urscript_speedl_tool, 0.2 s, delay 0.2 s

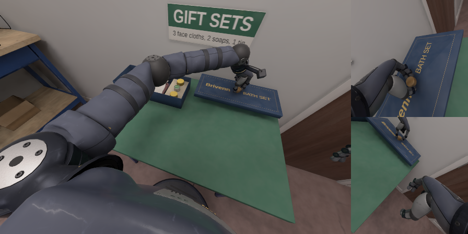R 466 339 62, -2 100 -6, 16 6 99, 60, tips 15 9 124, 24 84 126, 6 84 125, -10 41 66, -21 39 60. L 327 412 475, -1 100 0, -86 0 -51, 23, tips 15 -26 124, 24 -64 126, 6 -64 125, -10 -41 57, -21 -41 52. Base. Camera 494, 0 81 58, 100 0 0

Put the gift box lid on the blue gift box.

speedl(in_tool([0.000, 0.000, 0.000, 0.00, 0.00, 0.00]), a=5) # right
rq_move(94) # right
set_thumb([0.000, 0.000, 0.000]) # right
set_index([0.000, 0.000, 0.000]) # right
set_middle([0.000, 0.000, 0.000]) # right
set_ring([0.000, 0.000, 0.000]) # right
set_little([0.000, 0.000, 0.000]) # right
speedl(in_tool([-0.086, 0.092, -0.094, 0.00, 0.00, 0.00]), a=5) # left
rq_move(234) # left
set_thumb([0.000, 0.000, 0.000]) # left
set_index([0.000, 0.000, 0.000]) # left
set_middle([0.000, 0.000, 0.000]) # left
set_ring([0.000, 0.000, 0.000]) # left
set_little([0.000, 0.000, 0.000]) # left
set_base([0.000, 0.000, 0.00])
